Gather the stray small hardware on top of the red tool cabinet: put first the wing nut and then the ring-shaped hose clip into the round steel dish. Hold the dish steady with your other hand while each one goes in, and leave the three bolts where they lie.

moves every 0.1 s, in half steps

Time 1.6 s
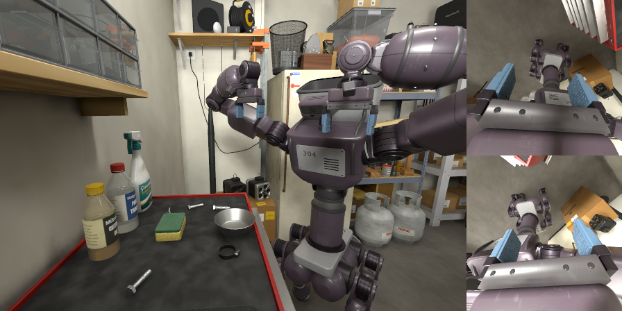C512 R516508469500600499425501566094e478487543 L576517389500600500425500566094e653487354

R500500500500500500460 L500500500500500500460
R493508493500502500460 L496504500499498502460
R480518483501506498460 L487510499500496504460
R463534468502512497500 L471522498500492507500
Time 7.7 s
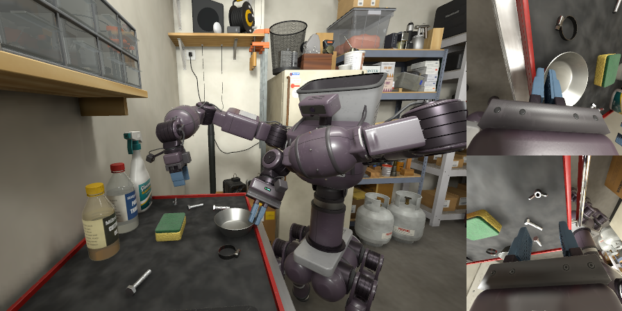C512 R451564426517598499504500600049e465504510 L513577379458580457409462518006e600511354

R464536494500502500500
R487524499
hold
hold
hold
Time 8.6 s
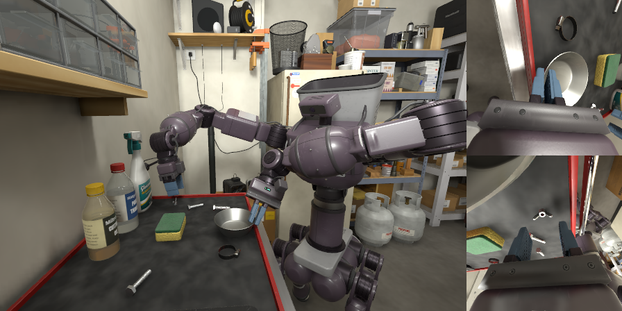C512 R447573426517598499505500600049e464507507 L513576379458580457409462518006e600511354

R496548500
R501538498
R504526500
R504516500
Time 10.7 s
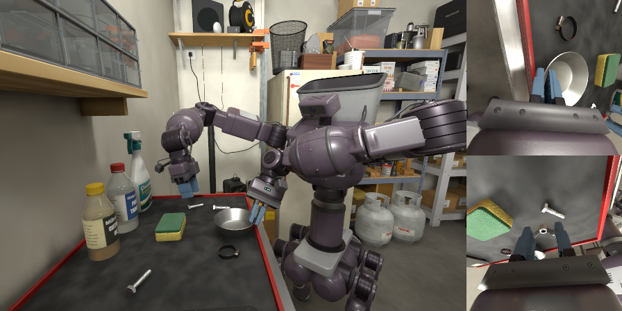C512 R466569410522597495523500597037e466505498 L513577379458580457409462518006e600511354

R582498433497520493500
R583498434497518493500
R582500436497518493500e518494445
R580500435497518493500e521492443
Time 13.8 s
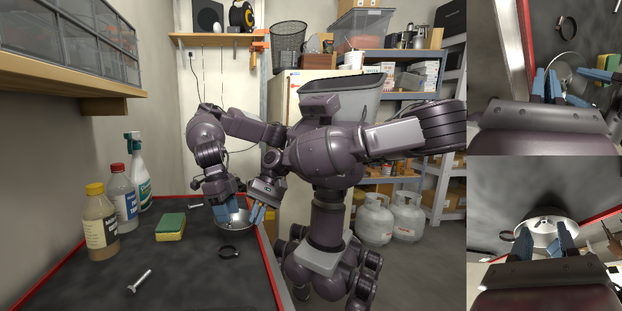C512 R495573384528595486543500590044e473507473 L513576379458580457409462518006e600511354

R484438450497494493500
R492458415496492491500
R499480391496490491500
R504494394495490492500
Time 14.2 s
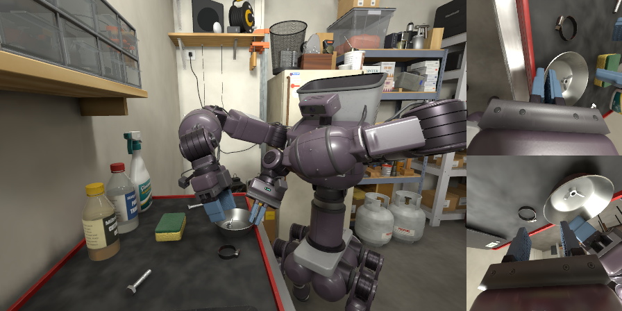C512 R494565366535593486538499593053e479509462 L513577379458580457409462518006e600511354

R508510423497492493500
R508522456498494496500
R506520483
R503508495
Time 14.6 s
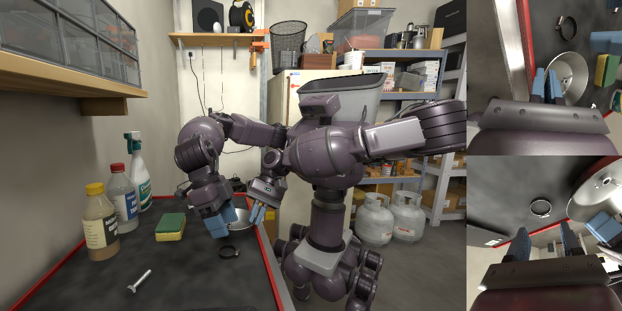C512 R495568358538592486534500594053e486516450 L513576379458580457409462518006e600511354

hold
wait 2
R500500500
R501508498
R502518497
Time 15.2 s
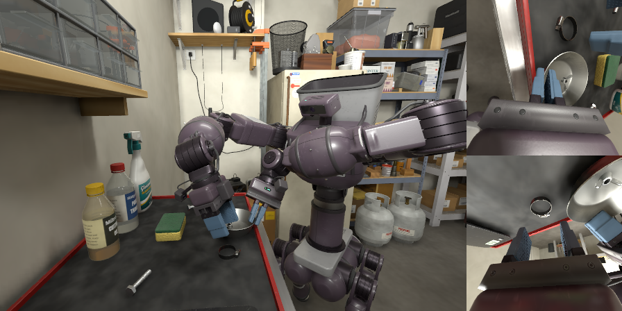C512 R495568358538592486535500594053e486516450 L513576379458580457409462518006e600511354

R505534496
R506546494
R508550495498500499500
R508544495e501518494
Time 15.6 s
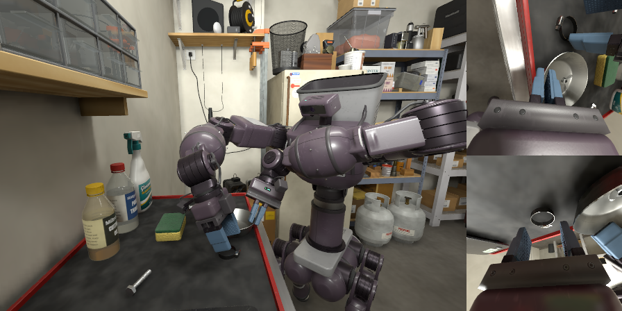C512 R496577357538591486535500594053e486521449 L513576379458580457409462518006e600511354

R507530497
R506518499
R503510499
hold
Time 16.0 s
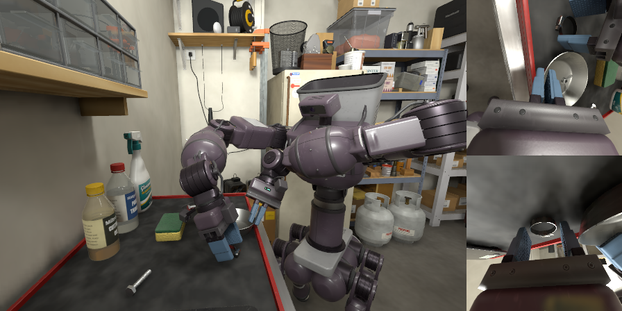C512 R497581357538591485535500594053e486523448 L513576379458580457409462518006e600511354

R500502500
R500500500500500500484
hold
R500502500
hold
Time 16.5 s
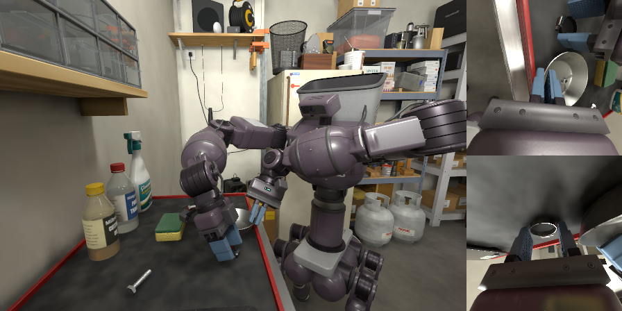C512 R497582357538591485535500594041e486523448 L513576379458580457409462518006e600511354

hold
hold
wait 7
R497486501500500500507
R497466505501498498500
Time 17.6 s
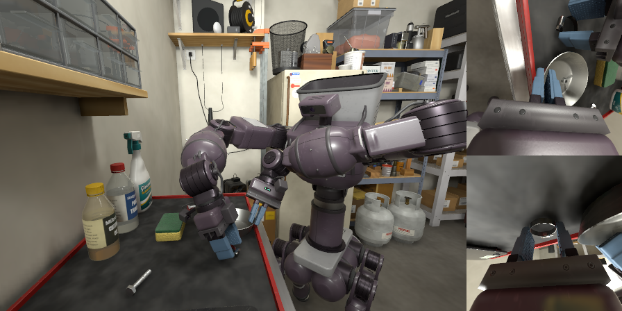C512 R497580357538591486535500594041e486523448 L513576379458580457409462518006e600511354

R496440521499494494500
R501430543498488492500
R509446574496484491500
R518476596497484489500e445472586
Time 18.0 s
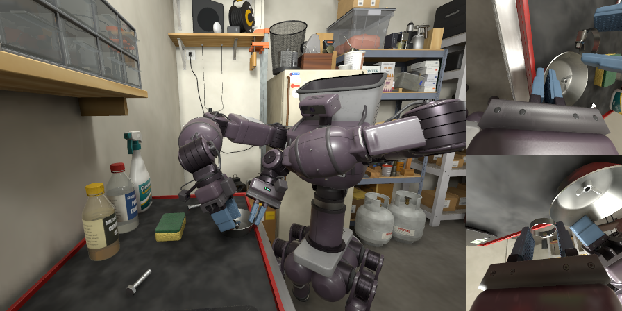C512 R498568368544589487526501596041e480516457 L513576379458580457409462518006e600511354

R524508597498484487500e449488582
R526526580500486488500
R524544548500490493500
R518548520
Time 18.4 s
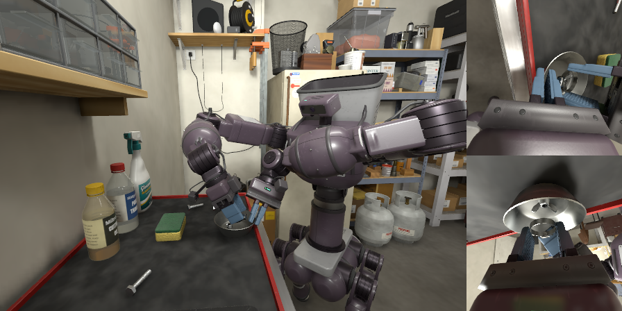C512 R503574381550586490518501598041e472516470 L513576379458580457409462518006e600511354

R513538506501498498500
R509526501501500498510
R507514500500500500505
hold
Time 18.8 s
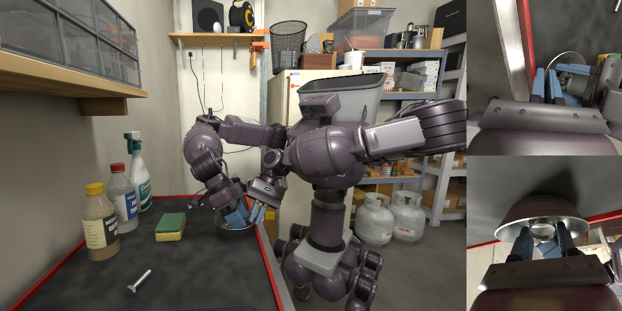C512 R505578382550586490518500598051e471518470 L513576380458580457409462518006e600511354

R501506498
hold
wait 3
L500500500500500500514
hold
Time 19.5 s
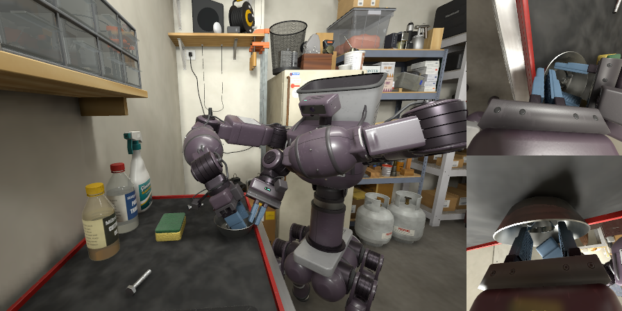C512 R505579382550586491518500598047e472519470 L513576379458580457409462518006e600511354

hold
hold
hold
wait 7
R497494501 L502496501
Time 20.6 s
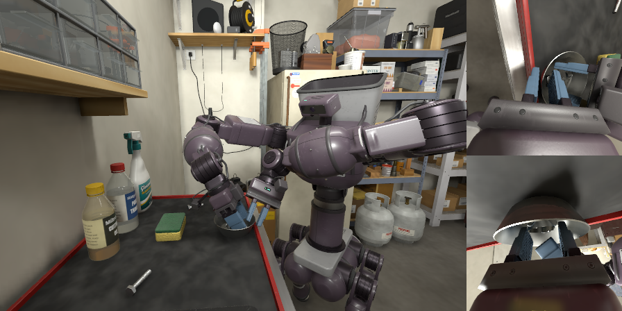C512 R505579382550586491518500598047e472519470 L513576379458580457409462518020e600511354

R493484500 L508484503
R485464505 L517466506
R479444511 L530450512
R479428527 L544438516e540454496
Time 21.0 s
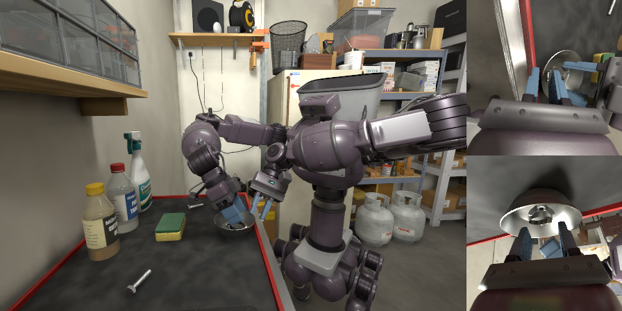C512 R502572383550586491518500598047e471516472 L517570381458580457409462518020e604507354

R485422547 L561430519e553446495
R495424570e483452569 L576430519e563448494
R504434580e484454579 L582438520e568456493
R510448575e488464573 L572448516
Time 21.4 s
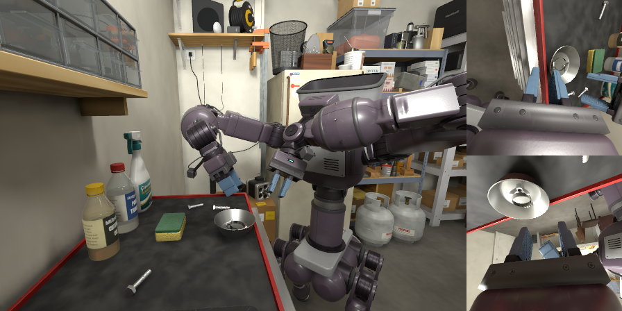C512 R500556395550586490518501598047e468506486 L531556385458580457409462518020e616497353

R511466558e492478554 L554462512
R505480534 L531480507
R502492513 L512494503
hold
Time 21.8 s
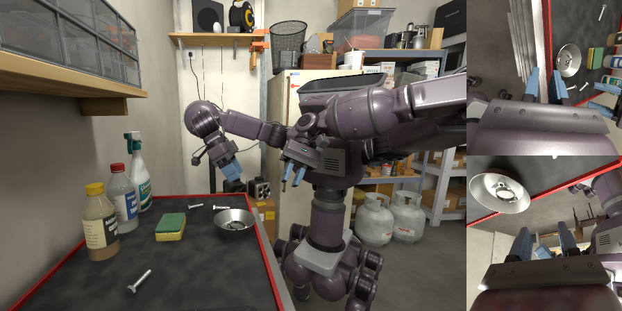C512 R502551404550586490518500598047e467503494 L539551387458580457409462518020e622493352

hold
hold
hold
hold
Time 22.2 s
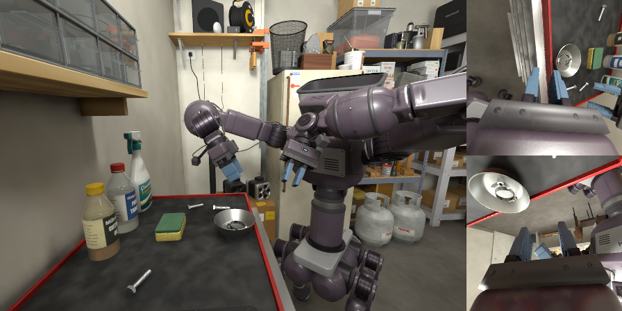C512 R502551404550586490518500598047e467503494 L539551387458580457409462518020e622493353

hold
hold
hold
hold
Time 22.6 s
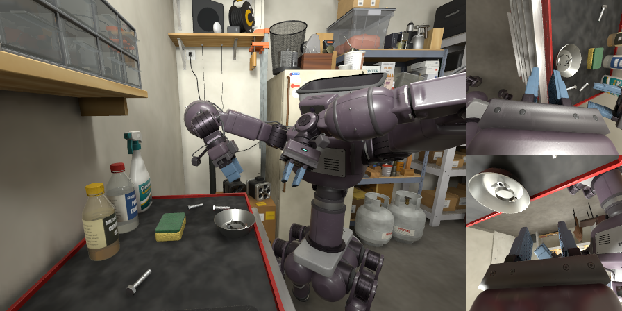C512 R502551403550586490518500598047e467503494 L539551387458580457409462518020e622493353

hold
hold
hold
hold
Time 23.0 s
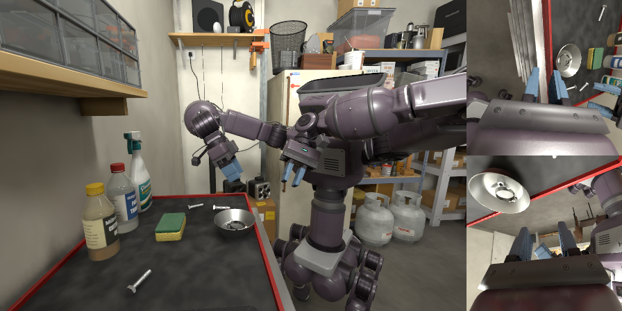C512 R502551403550586490518500598047e467503494 L539551387458580457409462518020e622493353

done
